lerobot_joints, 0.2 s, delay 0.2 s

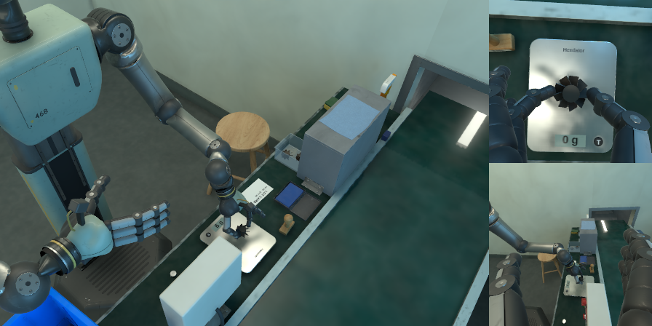R joints 77 48 -50 83 -65 55 143, 577 -117 612, -11 98 -15, 99 12 1, 126, tips 0 -75 145, 23 74 147, 0 74 147, -23 74 147. L joints 9 18 -10 96 -44 -70 146, 583 225 87, 44 -1 -90, -3 -100 -1, 40, tips 0 30 145, 23 -81 144, 0 -27 146, -23 -81 144. Torso joints 837. Camera 1021 -353 1253, -40 52 -76, 78 63 3
{"right_j1.pos": 77.0, "right_j2.pos": 48.4, "right_j3.pos": -49.6, "right_j4.pos": 82.9, "right_j5.pos": -65.1, "right_j6.pos": 55.1, "right_j7.pos": 142.6, "right_grip.pos": 100, "right_thumb_x.pos": 0.0, "right_thumb_y.pos": -75.3, "right_thumb_z.pos": 145.1, "right_index_x.pos": 23.0, "right_index_y.pos": 73.6, "right_index_z.pos": 146.7, "right_middle_x.pos": 0.0, "right_middle_y.pos": 73.6, "right_middle_z.pos": 146.7, "right_ring_x.pos": -23.0, "right_ring_y.pos": 73.6, "right_ring_z.pos": 146.7, "left_j1.pos": 9.0, "left_j2.pos": 17.8, "left_j3.pos": -10.2, "left_j4.pos": 95.8, "left_j5.pos": -43.9, "left_j6.pos": -69.7, "left_j7.pos": 145.7, "left_grip.pos": 31, "left_thumb_x.pos": 0.0, "left_thumb_y.pos": 30.3, "left_thumb_z.pos": 144.7, "left_index_x.pos": 23.0, "left_index_y.pos": -80.8, "left_index_z.pos": 143.9, "left_middle_x.pos": 0.0, "left_middle_y.pos": -27.1, "left_middle_z.pos": 146.1, "left_ring_x.pos": -23.0, "left_ring_y.pos": -80.8, "left_ring_z.pos": 143.9, "t1.pos": 837.2}

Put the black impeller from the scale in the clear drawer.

{"right_j1.pos": 77.0, "right_j2.pos": 48.4, "right_j3.pos": -49.5, "right_j4.pos": 83.1, "right_j5.pos": -65.1, "right_j6.pos": 55.0, "right_j7.pos": 142.7, "right_grip.pos": 100, "right_thumb_x.pos": 0.0, "right_thumb_y.pos": -75.3, "right_thumb_z.pos": 145.1, "right_index_x.pos": 23.0, "right_index_y.pos": 73.6, "right_index_z.pos": 146.8, "right_middle_x.pos": 0.0, "right_middle_y.pos": 73.6, "right_middle_z.pos": 146.8, "right_ring_x.pos": -23.0, "right_ring_y.pos": 73.6, "right_ring_z.pos": 146.8, "left_j1.pos": 5.7, "left_j2.pos": 17.9, "left_j3.pos": -4.4, "left_j4.pos": 98.8, "left_j5.pos": -45.8, "left_j6.pos": -70.3, "left_j7.pos": 146.5, "left_grip.pos": 20, "left_thumb_x.pos": 0.0, "left_thumb_y.pos": 21.7, "left_thumb_z.pos": 142.9, "left_index_x.pos": 23.0, "left_index_y.pos": -78.7, "left_index_z.pos": 144.8, "left_middle_x.pos": 0.0, "left_middle_y.pos": -14.7, "left_middle_z.pos": 143.0, "left_ring_x.pos": -23.0, "left_ring_y.pos": -78.7, "left_ring_z.pos": 144.8, "t1.pos": 837.2}
